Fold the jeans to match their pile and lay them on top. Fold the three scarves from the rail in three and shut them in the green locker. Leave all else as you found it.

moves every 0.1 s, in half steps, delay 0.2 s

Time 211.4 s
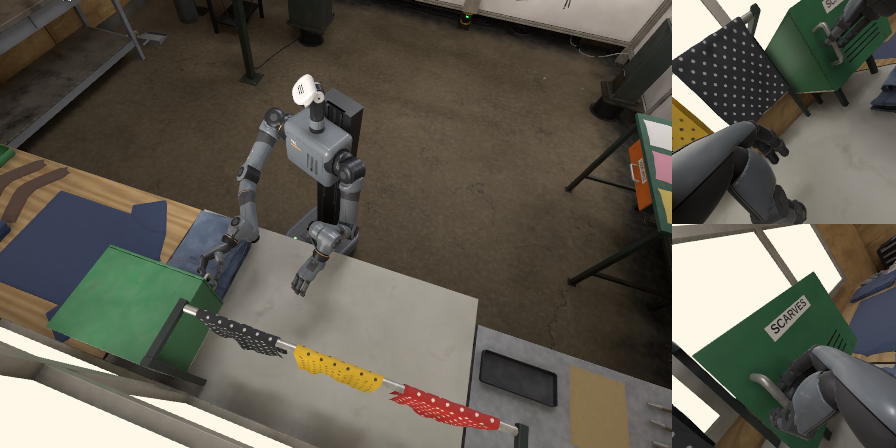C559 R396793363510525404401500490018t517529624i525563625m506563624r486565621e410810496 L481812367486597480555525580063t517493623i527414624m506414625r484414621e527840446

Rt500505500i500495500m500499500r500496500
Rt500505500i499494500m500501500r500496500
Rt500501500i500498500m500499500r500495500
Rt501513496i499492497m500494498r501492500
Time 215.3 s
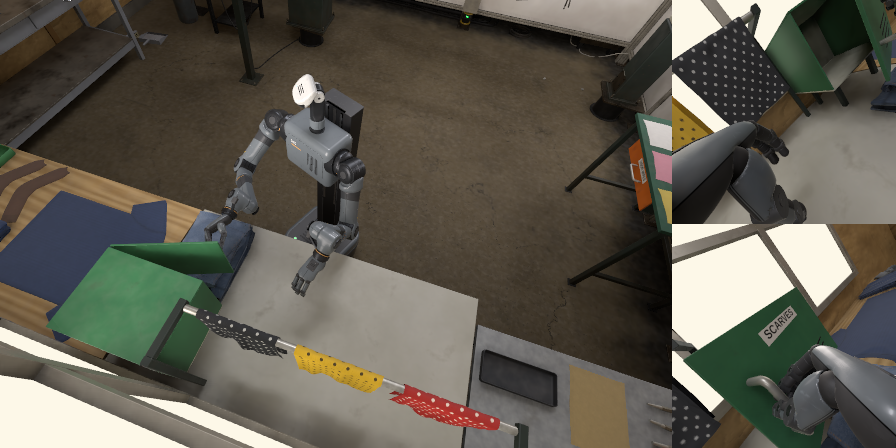C559 R396793394525525406403499474001t516537623i524552624m506556624r487556621e398826522 L481812367486597480555525580063t517493623i527414624m506414625r484414621e527840446

R496500507
R487500527501496498500t507531482i499483491m500494497
R482502542500492500500r500498499
R478502554500492500500
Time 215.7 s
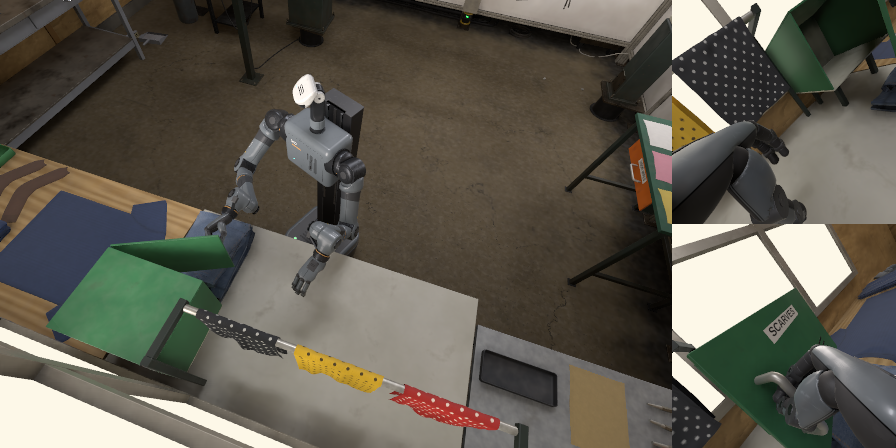C559 R396793395526524406404500474000t515543621i524549622m506550622r487551619e398826523 L481812367486597480555525580063t517493623i527414624m506414625r484414621e527840446

R472502558500490500500i499482491m500493497r500499500
R470502558500490500500
R469502557500490500500
R467502555500490500500t507531482r500499500
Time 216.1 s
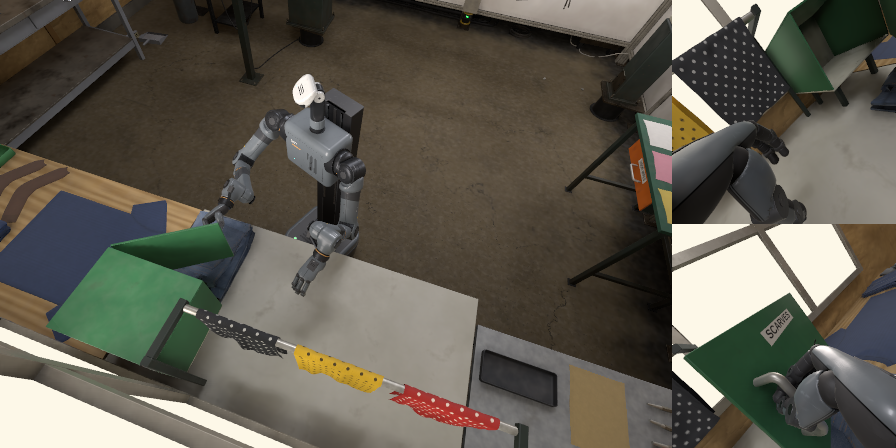C559 R392793407532524408406499467000t515543621i524549623m506550622r487549619e394828534 L481812368486597480555525580063t517493623i527414624m506414625r484414621e527840446

R464502553500490500500
R462502553500488500500
R460502552500488500500i499482490m500492496r500499500
R458502551500490500500
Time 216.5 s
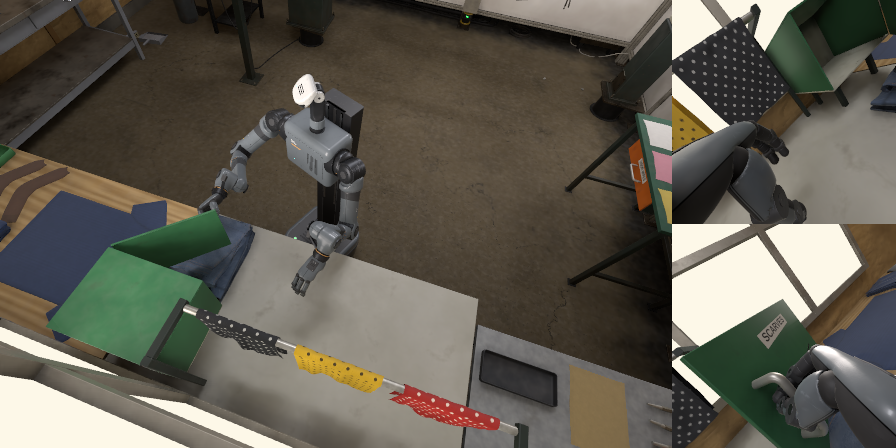C559 R386793420538524411408499460000t515544621i524549623m506550622r487549619e389826549 L481812368486597480555525580063t517493623i527414624m506414625r484414621e527840446

R457502549500490500500r500499500
R455502546500490500500r500499500
R453502546500490500500t508531482
R451502545500490500500r500499500
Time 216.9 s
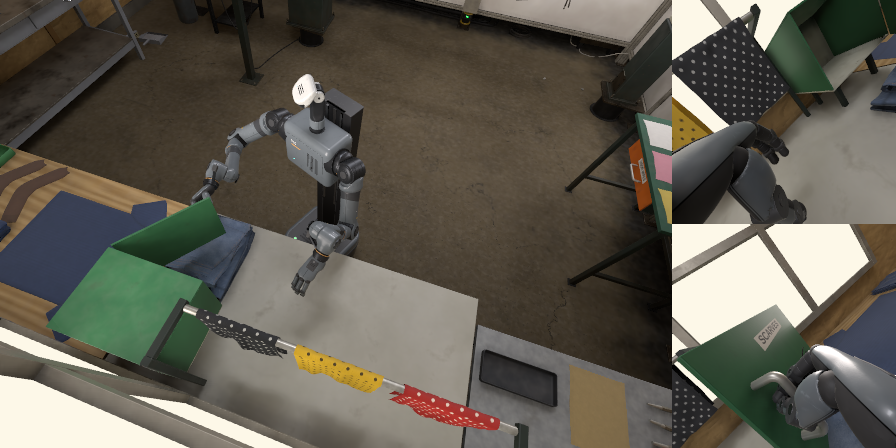C559 R378793431545524414412499453000t515544621i524549623m506551623r487548619e385820564 L481812368486597480555525580063t517493623i527414624m506414625r484414621e527840446

R452502543500490500500
R451502539500488500500i498481490r500499500
R450500536500488500500
R453500533502488501500
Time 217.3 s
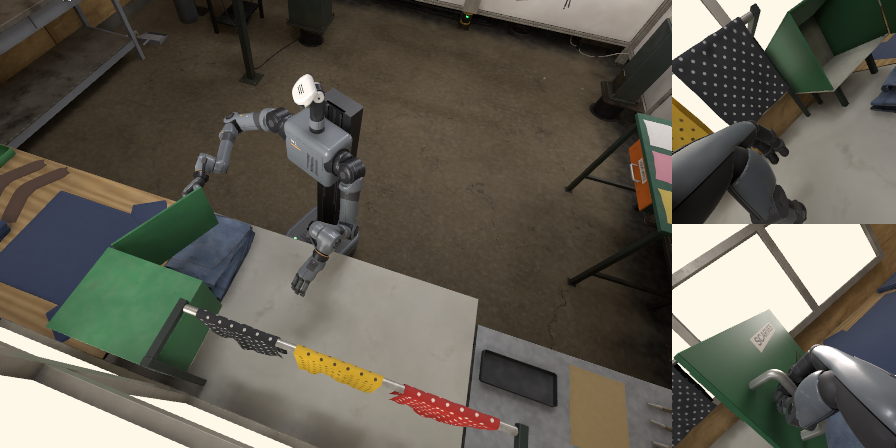C559 R368794441552524418416499446000t515544621i524549623m506551623r487547619e381807578 L481812368486597480555525580063t517493623i527414624m506414625r484414621e527840446

R460498525502492501500
R473498517
R506500496
R516502490
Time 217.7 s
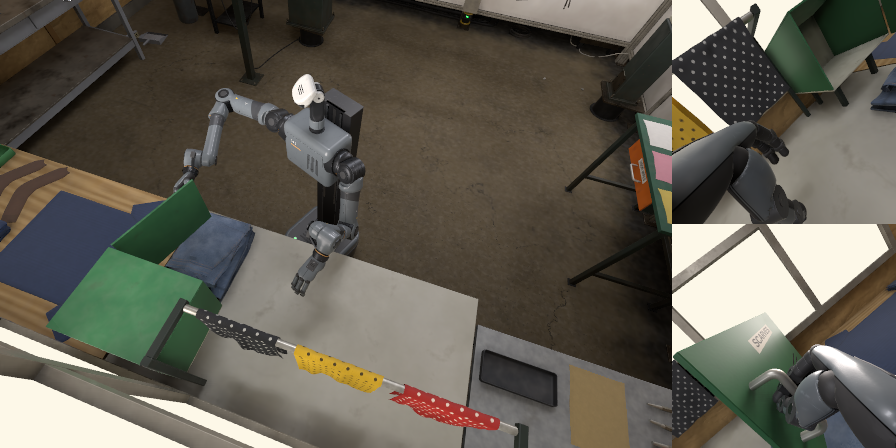C559 R358793447557524422419499441000t515545621i524549623m506551623r487547619e376777585 L481812367486597480555525580063t517493623i527414624m506414625r484414621e527840446

hold
Rr500498499
Rr500499499
R503500499t506527485i499483492m500493497r500500499
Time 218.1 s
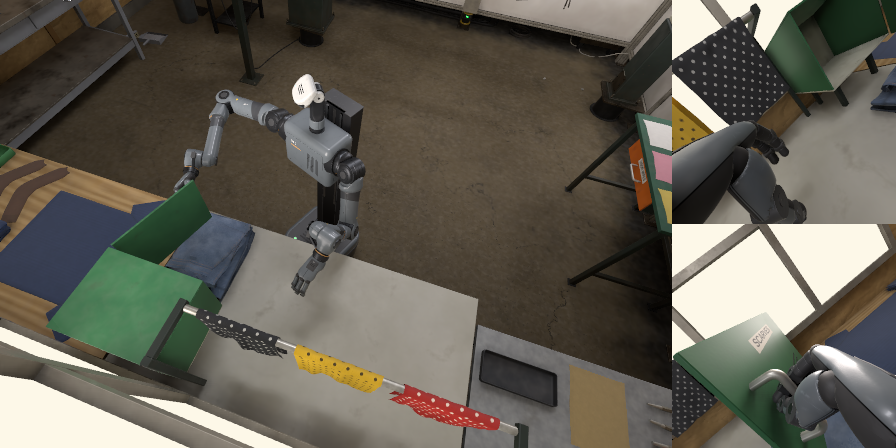C559 R360794446558524422420499441000t515545621i524549623m506551623r487547619e376779585 L481812367486597480555525580063t517493623i527414624m506414625r484414621e527840446

R505502497500496500500t505520489i499488494m500496498r500501500
R492502504t503513493i499492496m500498499r500502501e496420488 Le500500500
R477496511499498502500t502506497i500497498m500500501r500503502e498418487
R474496515499496502500t504519491i499489495m500496498r500501501e501442490
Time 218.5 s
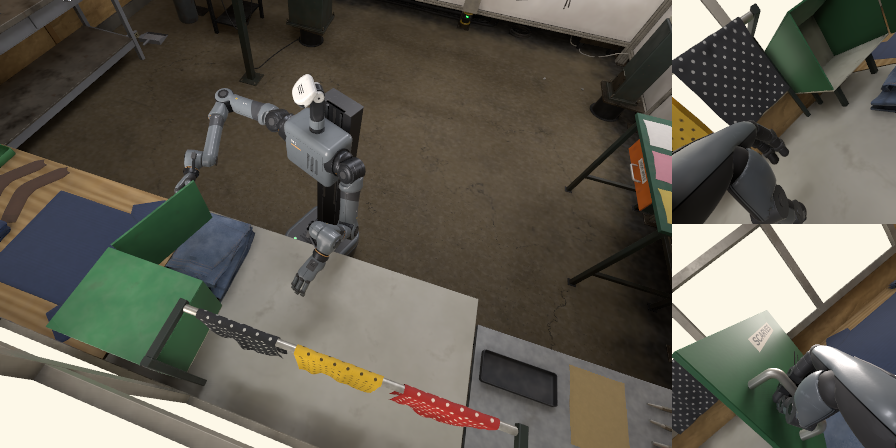C559 R361794446559524423421499439000t515544621i524549624m506551623r487547619e375776584 L481812368486597480555525580063t517493623i527414624m506414625r484414621e527840446

R476502515500494500500t507531481i499481490m500492495r500498499
R472504516501494498500t507532482m500491495
R467504517503492499500r500497499
R466502514502492501500r500499500
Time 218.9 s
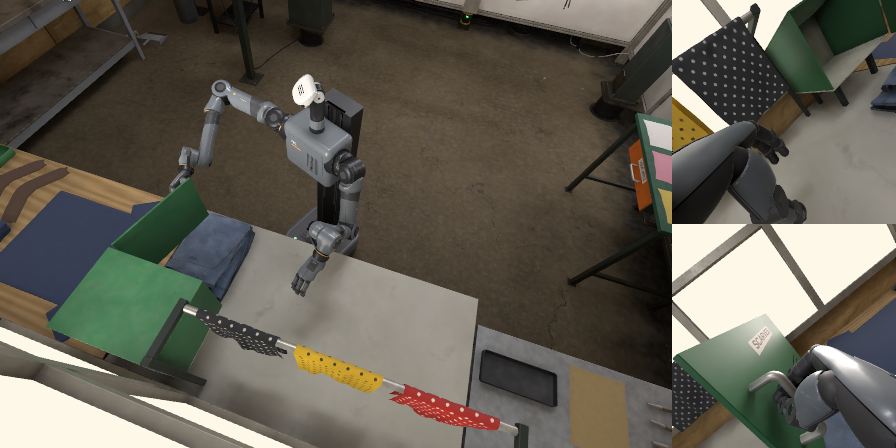C559 R355793449561524424422498437000t514545620i524549623m506552623r487547619e375763582 L481812367486597480555525580063t517493623i527414624m506414625r484414621e527840446

R467502512500492500500
R466502514500492500500i498480490m500490495
R466502514500492500500r500498499
R467502512500492500500r500500499
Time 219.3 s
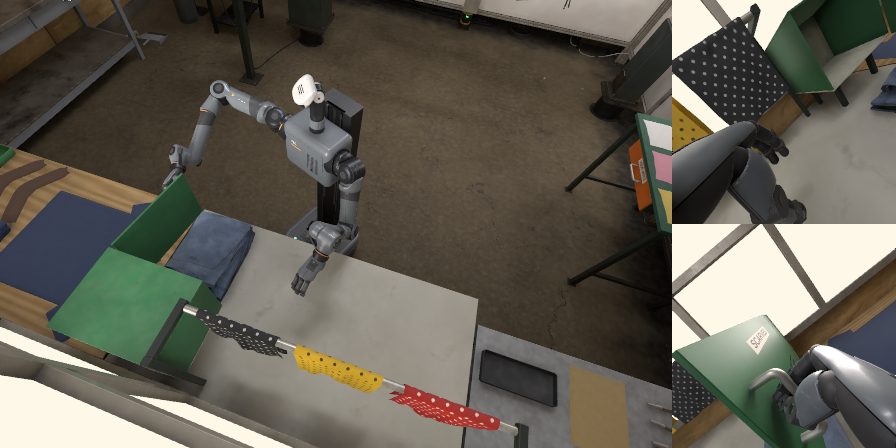C559 R348794452565524428426499433000t514546620i524549623m506552624r487546619e374762579 L481812367486597480555525580063t517493623i527414624m506414625r484414621e527840446

R467500510500492500500t508529483r500498499
R467500510500494500500r500499500
R472500508500494500500m500489494r500499500
R477498507500496500500
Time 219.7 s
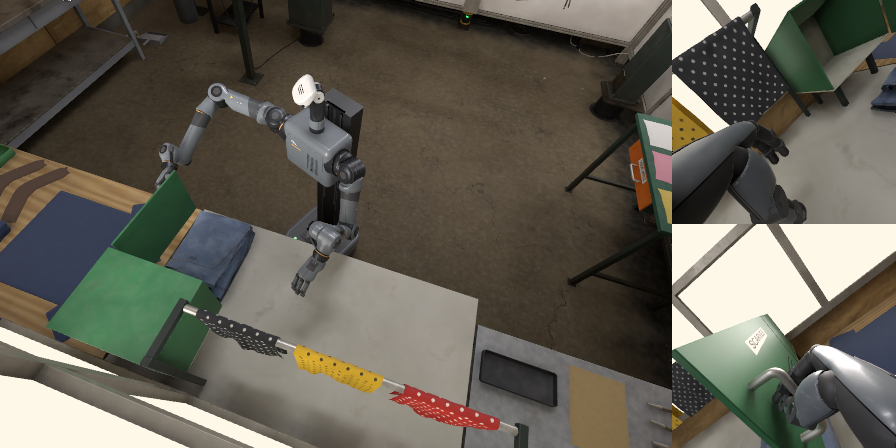C559 R340794455570524433431499428000t514546620i524548624m506552624r487546618e373763575 L481812367486597480555525580063t517493623i527414624m506414625r484414621e527840446

R484500505500498500500
R492500504
hold
R501498503500500500500
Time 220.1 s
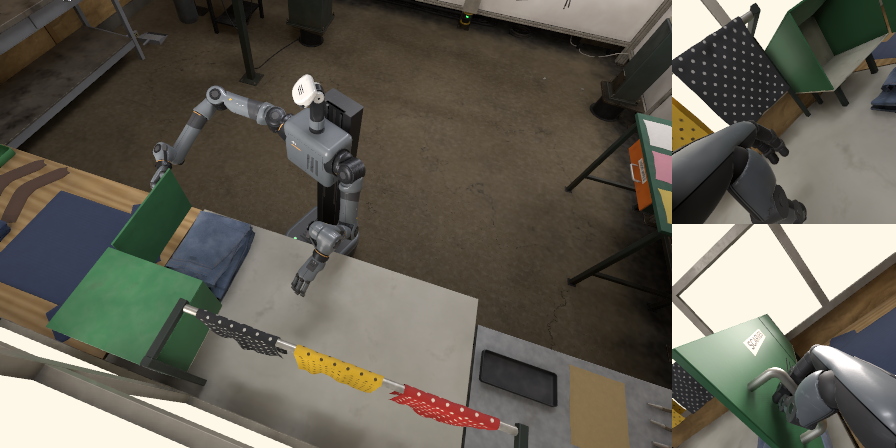C559 R335794456572525435433499426000t514546620i524549624m506552624r487546619e372764572 L481812367486597480555525580063t517493623i527414624m506414625r484414621e527840446

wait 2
R497498501500500500500
R492498504
R488500504500498500500
R489500503
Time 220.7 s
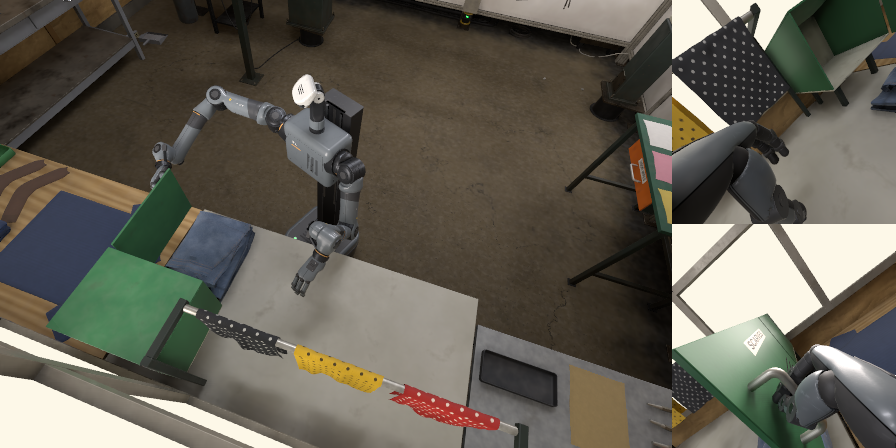C559 R335794456572525435433499426000t514546620i524549624m506552624r487546619e371764572 L481812367486597480555525580063t517493623i527414624m506414625r484414621e527840446

R488498504500498500500
R488498504
R489500503500498500500
R489500503500498500500
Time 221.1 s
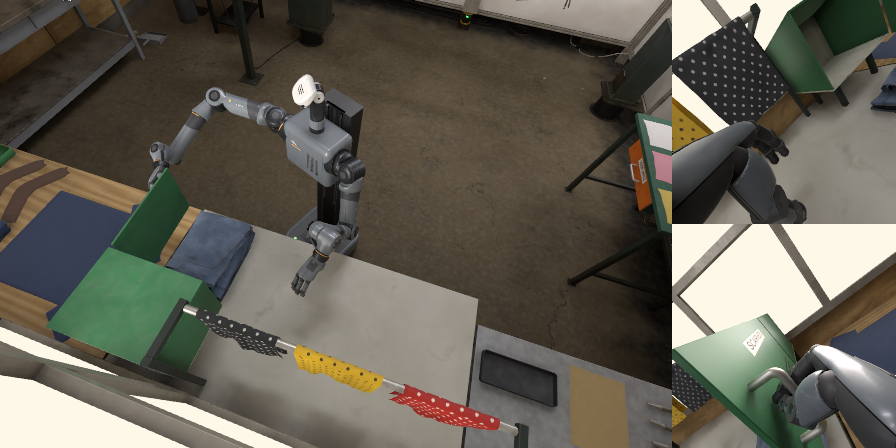C559 R333794457573525436434499425000t514546620i524549624m506552624r487546619e371764570 L481812367486597480555525580063t517493623i527414624m506414625r484414621e527840446

R490498505500498500500
R488500504500498500500
R489500503
R489500503500498500500
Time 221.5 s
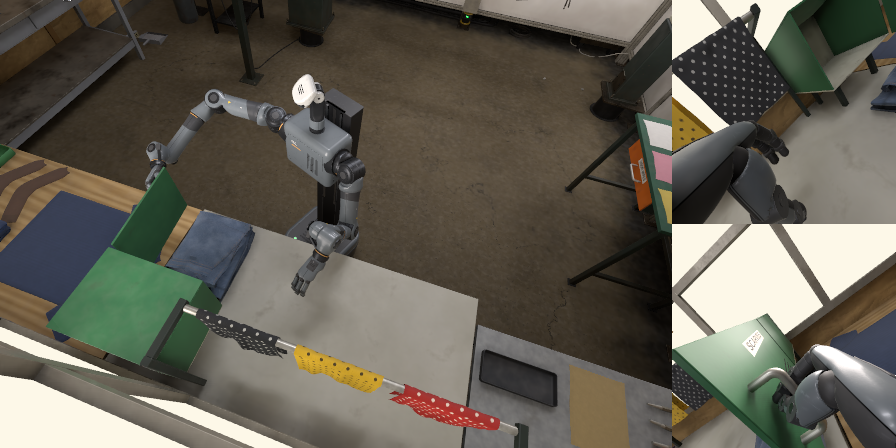C559 R330794457574525437436499424000t514546620i524549624m506552624r487546619e370765568 L481812367486597480555525580063t517493623i527414624m506414625r484414621e527840446

R488498504
R489500503500498500500
R489500503500498500500
R488500504500498500500
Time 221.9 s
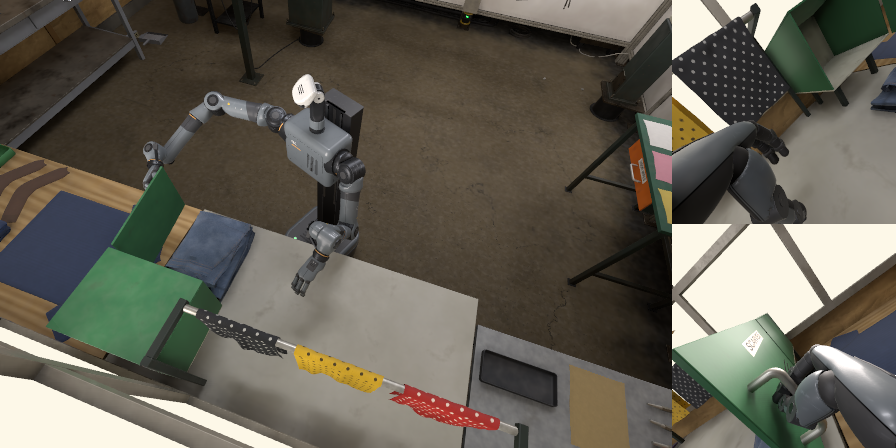C559 R328794457575525439437500422000t514546620i524549624m506552624r487546619e369766565 L481812367486597480555525580063t517493623i527414624m506414625r484414621e527840446

R489500503
R489500503500498500500
R489500503
R489500503500498500500
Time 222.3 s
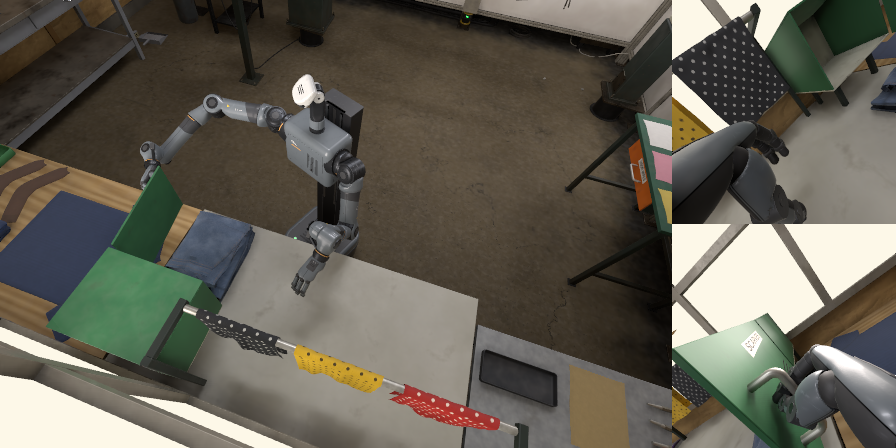C559 R325794458576525440438499421000t514546620i524549624m506552624r487546619e369767562 L481812367486597480555525580063t517493623i527414624m506414625r484414621e527840446

R488498504500498500500
R489500503500498500500
R489500503500498500500
R489500503500498500500
